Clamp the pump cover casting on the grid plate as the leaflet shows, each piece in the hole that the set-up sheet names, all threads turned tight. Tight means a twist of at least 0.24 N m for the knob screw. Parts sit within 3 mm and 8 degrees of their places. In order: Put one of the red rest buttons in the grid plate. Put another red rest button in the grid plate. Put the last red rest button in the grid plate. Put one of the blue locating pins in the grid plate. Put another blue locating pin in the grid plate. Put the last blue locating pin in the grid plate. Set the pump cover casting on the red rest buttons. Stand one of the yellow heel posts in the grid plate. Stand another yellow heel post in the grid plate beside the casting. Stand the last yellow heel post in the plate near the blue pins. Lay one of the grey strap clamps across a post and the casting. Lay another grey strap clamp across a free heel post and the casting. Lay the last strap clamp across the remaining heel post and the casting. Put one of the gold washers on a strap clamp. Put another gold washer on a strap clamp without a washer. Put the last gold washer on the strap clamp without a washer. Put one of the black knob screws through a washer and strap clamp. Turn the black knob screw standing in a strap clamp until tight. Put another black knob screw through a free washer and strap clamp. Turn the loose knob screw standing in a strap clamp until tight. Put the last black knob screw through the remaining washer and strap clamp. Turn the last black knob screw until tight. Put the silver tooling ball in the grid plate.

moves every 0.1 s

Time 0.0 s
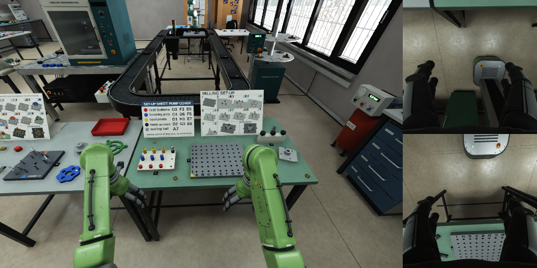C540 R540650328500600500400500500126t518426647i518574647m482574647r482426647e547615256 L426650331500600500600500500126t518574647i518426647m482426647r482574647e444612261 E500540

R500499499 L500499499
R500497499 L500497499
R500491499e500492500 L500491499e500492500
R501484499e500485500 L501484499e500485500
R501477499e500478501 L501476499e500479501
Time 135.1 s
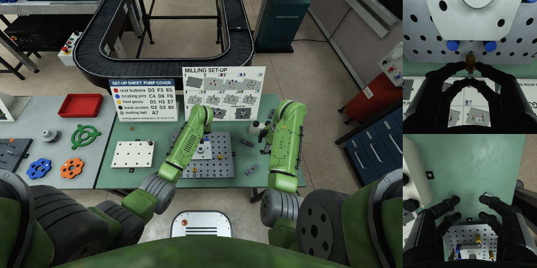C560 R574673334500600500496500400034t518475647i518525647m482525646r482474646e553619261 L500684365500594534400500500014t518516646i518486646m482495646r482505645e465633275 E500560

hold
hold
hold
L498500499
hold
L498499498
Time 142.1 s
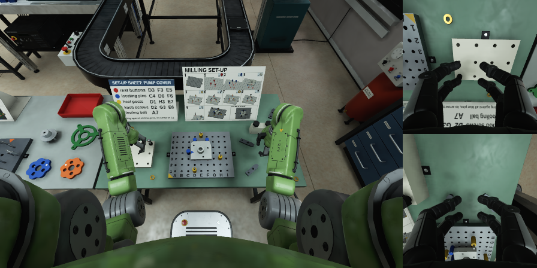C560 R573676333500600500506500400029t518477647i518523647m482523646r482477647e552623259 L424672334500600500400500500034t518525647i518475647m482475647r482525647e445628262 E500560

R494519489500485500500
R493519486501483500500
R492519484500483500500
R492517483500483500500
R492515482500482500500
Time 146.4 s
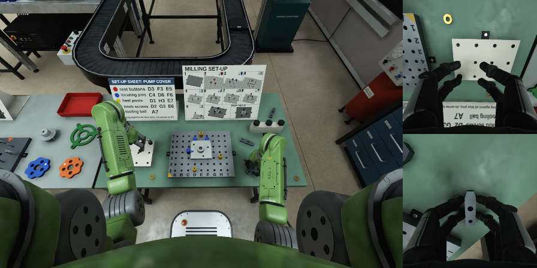C560 R565697317500600500562500421020t518483647i518519647m482519647r482483647e548628242 L424671334500600500400500500034t518525647i518475647m482475647r482525647e445627262 E500560

Rt500509496i500488495m500488495r500511495
Rt500514494i500481492m500480492r500518492
R500500499t500514494i500480492m500480492r500519492
R499490503
R495478509500498500500
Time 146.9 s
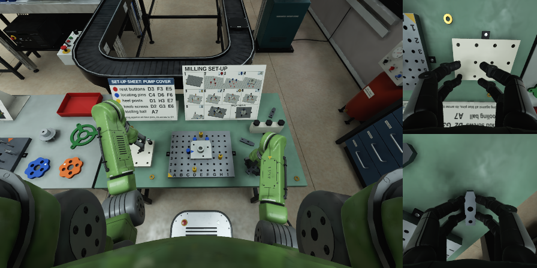C560 R564696317500600500562500421016t518485646i518517646m482517646r482484646e548628242 L424671334500600500400500500034t518525647i518475647m482475647r482525647e445627262 E500560

R480470515500492500500e503497511
R462470516500486500500e502497512
R449474513500482500500e501497511
R443481508500480500500e499496511
R442484503500480501500
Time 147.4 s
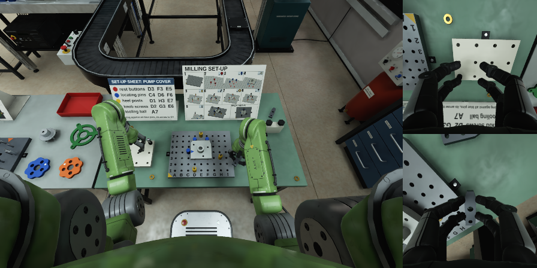C560 R544683324501600500580499440016t518485646i518517646m482517646r482484646e548626247 L424671334500600500400500500034t518525647i518475647m482475647r482525647e445627262 E500560

R441484500500479501500
R442484496500479501500
R442484494500479501500
R443485492499479501500
R442485492499479502500
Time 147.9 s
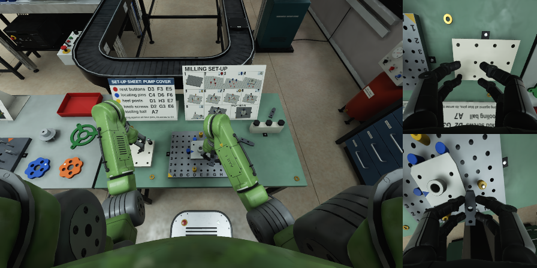C560 R510674323501600500597499478016t518485646i518517646m482517646r482484646e545623254 L424671334500600500400500500034t518525647i518475647m482475647r482525647e445627262 E500560

R443489493500480501500
R448495495500482501500
R465507497500488501500
R484517499500494502500
R496518499
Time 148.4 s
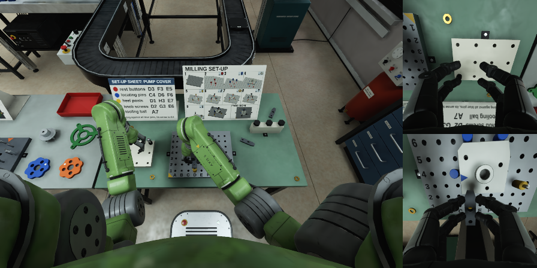C560 R492677321500600500600500500016t518485646i518517646m482517646r482484646e538623260 L424671334500600500400500500034t518525647i518475647m482475647r482525647e446627262 E500560

R501513499500499501500
R502506499
hold
hold
hold
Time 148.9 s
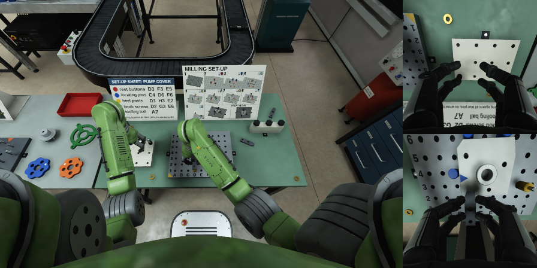C560 R492680321500600500600500501016t518485646i518517646m482517646r482484646e538624260 L424671334500600500400500500034t518525647i518475647m482475647r482525647e445627262 E500560

hold
R501500499
hold
hold
R501499500
hold
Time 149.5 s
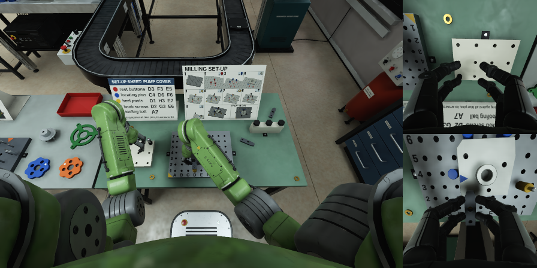C560 R492680322500600500600500501016t518485646i518517646m482517646r482484646e538624260 L424671334500600500400500500034t518525647i518475647m482475647r482525647e445627262 E500560

hold
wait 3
R500499498
R500500498
R500502499
R500503499500499500500
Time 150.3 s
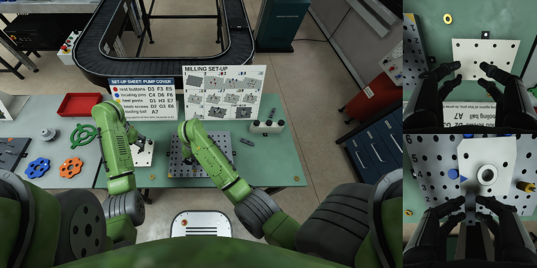C560 R492681322500600500600500501016t518485646i518517646m482517646r482484646e538625260 L424671334500600500400500500034t518525647i518475647m482475647r482525647e445627262 E500560

R500503499
R501503499
hold
hold
hold
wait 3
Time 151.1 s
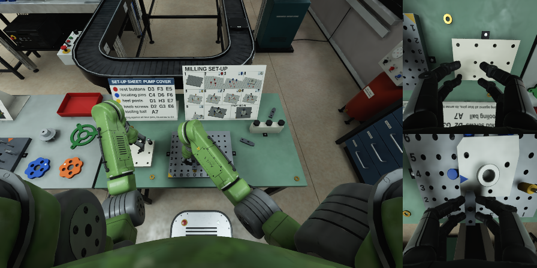C560 R492682322500600500600500501016t518485646i518517646m482517646r482484646e538625260 L424671334500600500400500500034t518525647i518475647m482475647r482525647e445627262 E500560

R500502499
R500505499
R501505499
R501504499
R501503499
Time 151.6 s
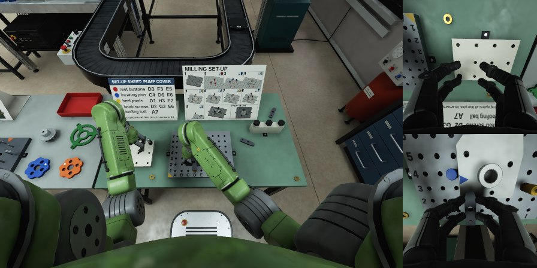C560 R491684322500600500600500501016t518485646i518517646m482517646r482484646e538626260 L424671334500600500400500500034t518525647i518475647m482475647r482525647e445627262 E500560

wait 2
Rt500510497i500486495m500486495r500514495
Rt500503499i500495499m500495499r500505499
Rt500499500i500501500m500501500r500499500
Rt500499500i500501500m500501500r500499500
Rt500498500i500502500m500502500r500498500
Rt500498500i500502500m500502500r500498500
R501499499t500496500i500504500m500504500r500496500
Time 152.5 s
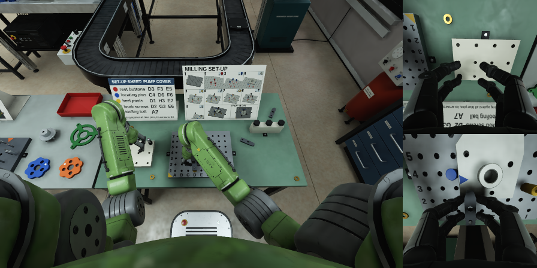C560 R492684322500600500600500501021t518482647i518520646m482520646r482482646e538626260 L424671334500600500400500500034t518525647i518475647m482475647r482525647e445627262 E500560

R501496499i500504500m500502500
R501486499t500497500
R503474500500503500500t500498500i500501500m500501500r500498500
R514465506500512500500
R527464512500523500500t500499500
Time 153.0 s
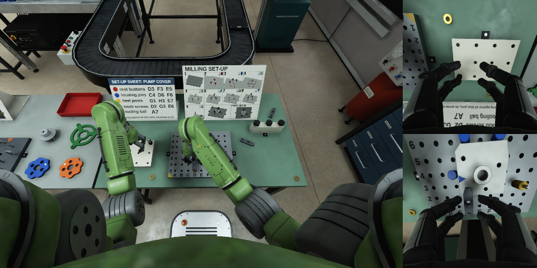C560 R493677322500600500600500498029t518478647i518523646m482522646r482478646e538623260 L424671334500600500400500500034t518525647i518475647m482475647r482525647e445627262 E500560

R541481519500534500500
R551503523500542500500
R556515525500546499500
R556518525500547499500
R555520525500547499500
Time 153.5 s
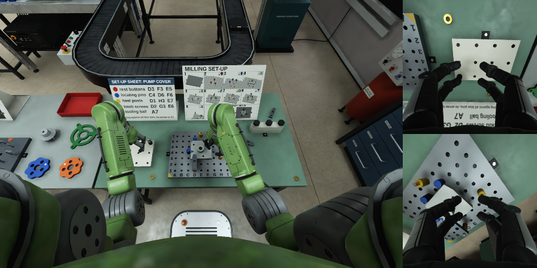C560 R516674333499600500576500434030t518477647i518523646m482523647r482478646e543625262 L424671334500600500400500500034t518525647i518475647m482475647r482525647e445627262 E500560

R555520525500547499500
R555519524500546499500
R554519524501546499500
R554519524501546499500
R552518523501544499500
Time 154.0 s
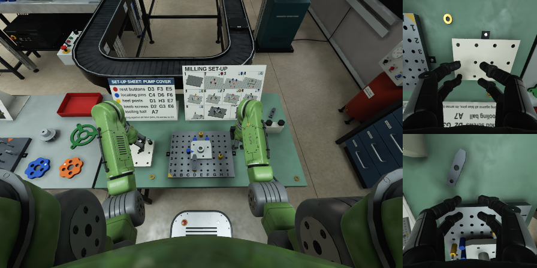C560 R548685347499600499492499400030t518477647i518523646m482523647r482477646e549629271 L424671334500600500400500500034t518525647i518475647m482475647r482525647e445627262 E500560

R543514519501536499500
R531510514501526499500
R516505507501514499500
R506501502
hold
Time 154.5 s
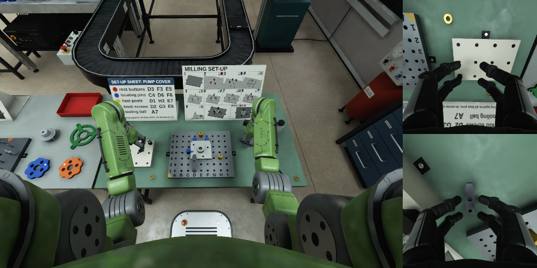C560 R561690354500600500453500412030t518477647i518523646m482523647r482477646e552630277 L424671334500600500400500500034t518525647i518475647m482475647r482525647e445627261 E500560

hold
hold
hold
R500508499
R499515499
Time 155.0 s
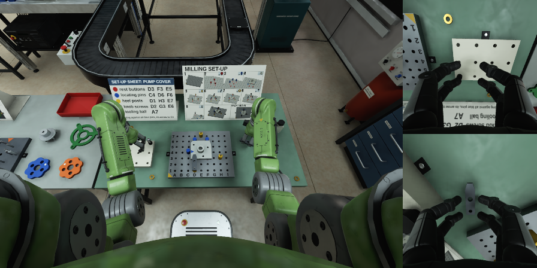C560 R562690354500600500454500411030t518477647i518523646m482523647r482477646e552630277 L424671334500600500400500500034t518525647i518475647m482475647r482525647e445627262 E500560

R499517499
R500514499
R500509498
hold
hold
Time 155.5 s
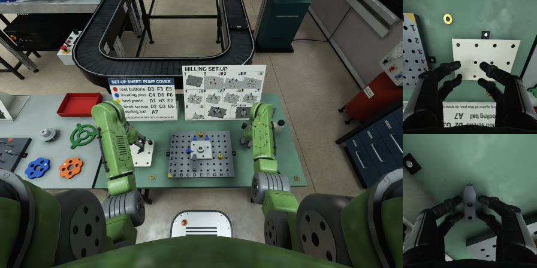C560 R561697354500600500454500411030t518477647i518523646m482523646r482478646e552631277 L424671334500600500400500500034t518525647i518475647m482475647r482525647e445627262 E500560

Rr500499500
Rt500503500i500498500m500498500r500502500
Rt500505500i500496500m500496500r500504500
hold
Rt500505500i500496500m500496500r500504500
Rt500505500i500496500m500496500r500504500
Rt500505500i500496500m500496500r500504500
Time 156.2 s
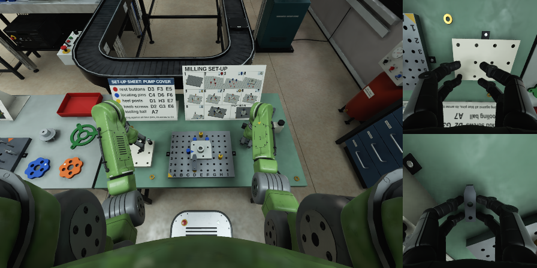C560 R561697354500600500454501411021t518482647i518519646m482519646r482482646e552631277 L424671334500600500400500500034t518525647i518475647m482475647r482525647e445627262 E500560

Rt500501500i500501500m500501500r500504500
Rt500504499i500496499m500496499r500504499
Rt500509497i500488496m500488496r500511496
Rt500514494i500480492m500480492r500518492
R500500498t500514494i500480492m500480492r500519492
R499489497499502500500
R496477496500507500500r500518492
R487470492500522500500
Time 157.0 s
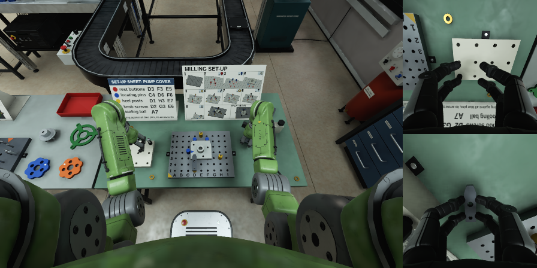C560 R561693353500600500450500414016t518485646i518517646m482517646r482484646e552631276 L424671334500600500400500500034t518525647i518475647m482475647r482525647e445627261 E500560

R478471486500538500500
R473477484500547500500
R471483483500549500500
R471486484499550501500
R471487484499550501500
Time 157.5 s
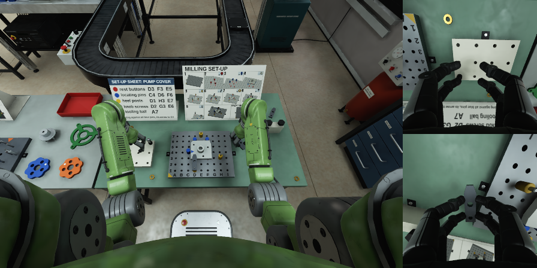C560 R549683347501600501405501468016t518485646i518517646m482517646r482485646e548632269 L424671334500600500400500500034t518525647i518475647m482475647r482525647e445627262 E500560

R472487484500550501500
R472487483500550500500
R472487482499549500500
R471487482499549501500
R472488483500549501500
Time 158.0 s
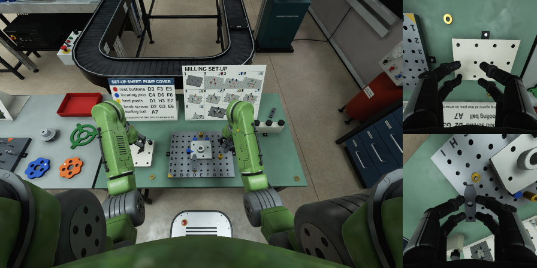C560 R532675337501600500422500563016t518485646i518517646m482517646r482485646e545634264 L424671334500600500400500500034t518525647i518475647m482475647r482525647e445627262 E500560

R472488484500549501500
R472491484500549500500
R474496484499546500500
R482508488499533501500
R490518493500519501500
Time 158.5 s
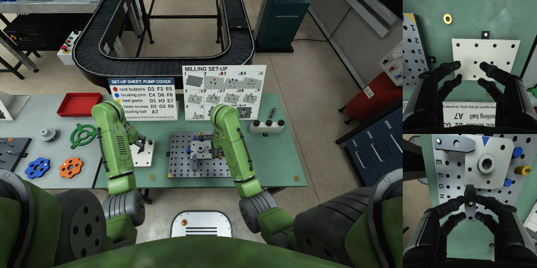C560 R519673330500600500492500600016t518485646i518517646m482517646r482485646e543637262 L424671334500600500400500500034t518525647i518475647m482475647r482525647e445627262 E500560

R496518497500509501500
R499513499
R500506499
hold
hold
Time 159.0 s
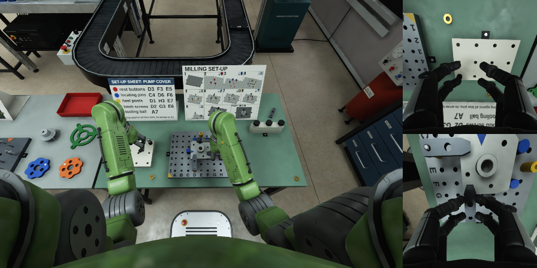C560 R517680329500600499500501600016t518485646i518517646m482517646r482485646e543640260 L424671334500600500400500500034t518525647i518475647m482475647r482525647e445627262 E500560

R501499499
hold
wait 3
R501500498
R502501498500499500500
R502503498
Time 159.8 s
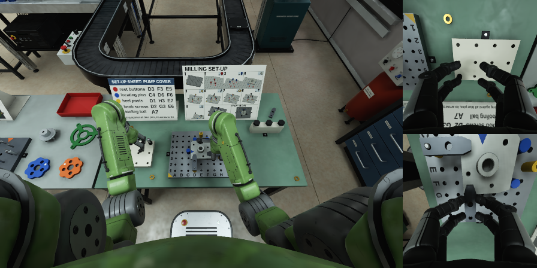C560 R518680329500600499499501600016t518485646i518517646m482517646r482485646e543640260 L424671334500600500400500500034t518525647i518475647m482475647r482525647e445627262 E500560

R501503499
R500503500
R500503499
hold
hold
